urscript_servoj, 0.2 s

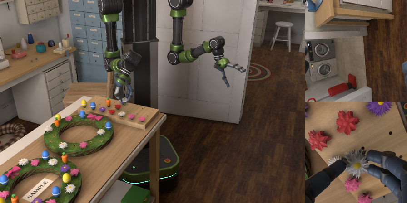R joints -11 -8 127 -40 -105 -118, 407 -226 984, 0 0 -100, -40 92 0, 28, tips 0 -23 145, 12 23 146, -12 23 146. L joints 30 -8 132 0 -108 0, 459 439 1048, 71 41 -56, -49 -28 -83, 126, tips 0 75 145, 12 -74 147, -12 -74 147. Torso joints 706. Base. Camera 1951 -511 1795, -85 25 -47, 28 96 0
servoj([-0.1938, -0.1368, 2.2237, -0.7054, -1.8315, -2.0607]) # right
rq_move(198) # right
set_thumb([0.000, -0.023, 0.145]) # right
set_index([0.012, 0.023, 0.146]) # right
set_middle([-0.012, 0.023, 0.146]) # right
servoj([0.5219, -0.1379, 2.3039, 0.0005, -1.8911, 0.0035]) # left
rq_move(0) # left
set_thumb([0.000, 0.075, 0.145]) # left
set_index([0.012, -0.074, 0.147]) # left
set_middle([-0.012, -0.074, 0.147]) # left
set_torso([0.706])
set_base([0.000, 0.000, 0.0000])

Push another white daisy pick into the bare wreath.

servoj([-0.0019, -0.1185, 2.2950, -0.6706, -1.8263, -2.2146]) # right
rq_move(227) # right
set_thumb([0.000, -0.012, 0.142]) # right
set_index([0.012, 0.014, 0.144]) # right
set_middle([-0.012, 0.014, 0.144]) # right
set_base([0.000, 0.000, 0.0003])
